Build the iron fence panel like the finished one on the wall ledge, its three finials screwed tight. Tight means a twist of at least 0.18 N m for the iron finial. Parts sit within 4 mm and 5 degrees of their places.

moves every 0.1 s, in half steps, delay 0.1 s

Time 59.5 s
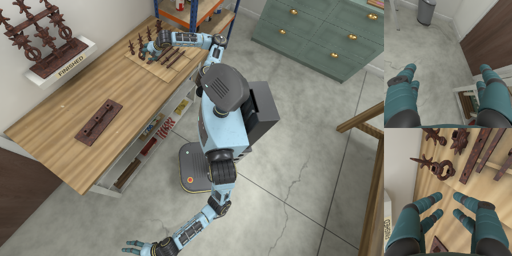C565 R448716476450582527582556484021t519481631i519518631m481519631r481481631e551686468 L451781200424559472439452563112t519566631i519434631m481434631r481566631e551747265

R636528585471532464500t500499500e559504476 L634684512521432506500
R634530583469532462500e545498480 L642678520522430509500
R633536578468530459500e536492483 L649672526522430509500
R625542572467530457500e519490491 L655666533524430511500
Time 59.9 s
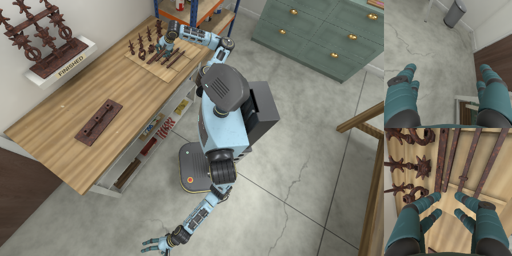C565 R470721489471594519586535463023t519480631i519520631m481520631r481480631e559687465 L472809202435560454424443531112t519566631i519434631m481434631r481566631e554749282

R611546561465530456500 L658660537526430512500
R582546547468528459500 L659654540528430512500
R556546531473524463500 L657648539528430512500
R529546517483516474500 L645632538526436510500
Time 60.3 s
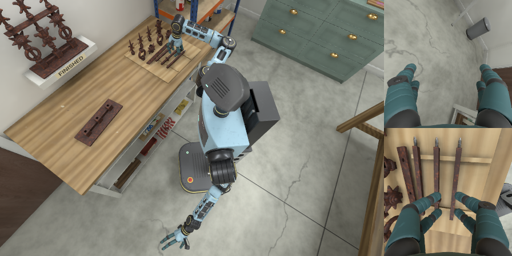C565 R485729497493600504584508446023t519480631i519520631m481520631r481480631e558685465 L496834208450564441424435494112t519566631i519434631m481434631r481566631e557749287

R513544506 L628616533524444509500
R506532502 L605592524519456507500
L582570518515466504500
R502506499501502498500 L556544508510478503500
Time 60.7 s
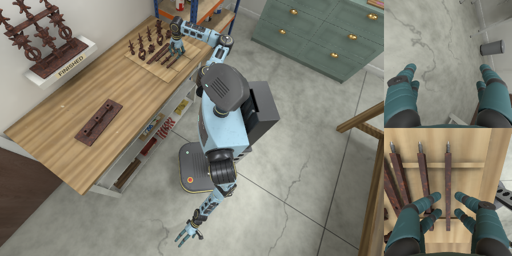C565 R487734497500600500582500443023t519480631i519520631m481520631r481480631e556684466 L514850212463568437433433467112t519566631i519434631m481434631r481566631e559748281

hold
hold
hold
hold
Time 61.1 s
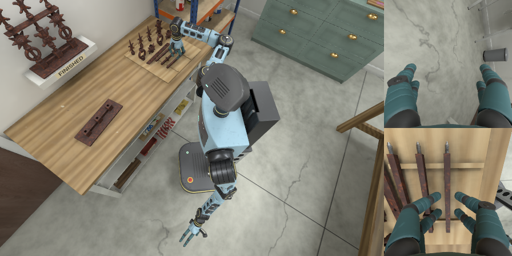C565 R487735497500600500582500442023t519480631i519520631m481520631r481480631e556684466 L518852213466570437435434462112t519566631i519434631m481434631r481566631e559748279

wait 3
R499498498
hold
hold
R499514498
R499530498
R498542499
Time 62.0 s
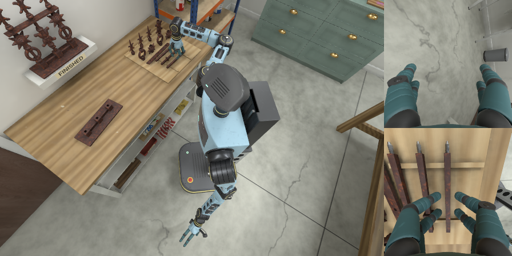C565 R487736497500600500582500443023t519480631i519520631m481520631r481480631e556684466 L518852213466570437435434462112t519566631i519434631m481434631r481566631e559748279

R500542500
R501530498
hold
hold
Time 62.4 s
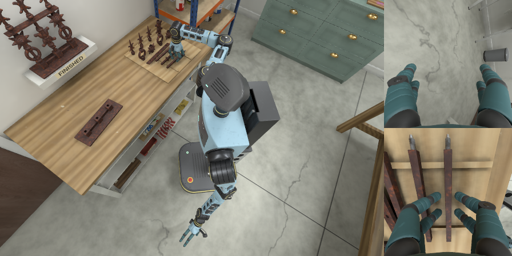C565 R486742497500600500582500443023t519480631i519520631m481520631r481480631e556684466 L518852213466570437435434462112t519566631i519434631m481434631r481566631e559748279

Rt500505500i500495500m500495500r500505500
hold
Rt500505500i500495500m500495500r500505500
Rt500506500i500495500m500495500r500505500
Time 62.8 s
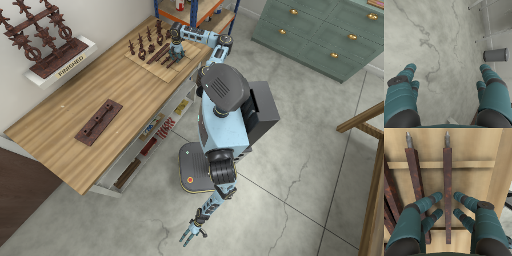C565 R486742497500600500582500443016t519484631i519516631m481516631r481484631e556684466 L518852213466570437435434462112t519566631i519434631m481434631r481566631e559748279

Rt500505500i500495500m500495500r500505500
Rt500506500i500495500m500495500r500505500
Rt500500499i500499500m500499500r500506500
Rt500511495i500484493m500484493r500515493
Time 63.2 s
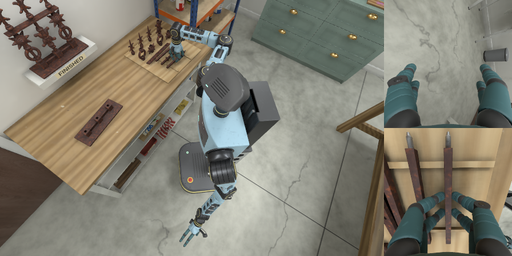C565 R486742497500600500582500443009t519488632i519513632m481513632r481488632e556684466 L518852213466570437435434462112t519566631i519434631m481434631r481566631e559748279

Rt500521488i500469481m500470482r500529482
Rt500527483i500460470m500460471r500538471
Rt500526484i500461471r500536472
Rr500536473
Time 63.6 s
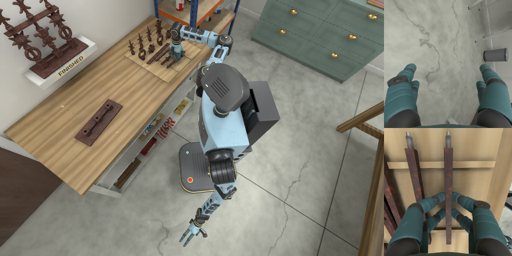C565 R486742497500600500582500443005t519491630i519512631m481512631r481490631e556684466 L518852213466570437435434462112t519566631i519434631m481434631r481566631e559748279

Rt500525485
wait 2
R501478498e502506499
R501460498502498501500
R499450498503494503500
R496448493509490505500
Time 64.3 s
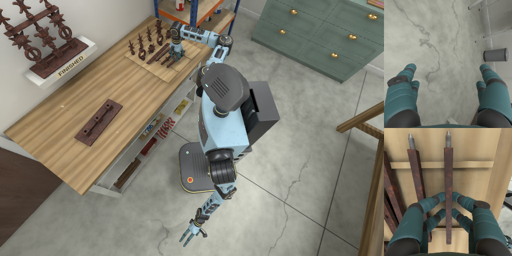C565 R486739497500600500582500443005t519491630i519512631m481512631r481490631e556685466 L518852213466570437435434462112t519566631i519434631m481434631r481566631e559748279

R481452480518480509500
R460456465528470512500
R434458441535462516500
R411460420539458517500e483500508
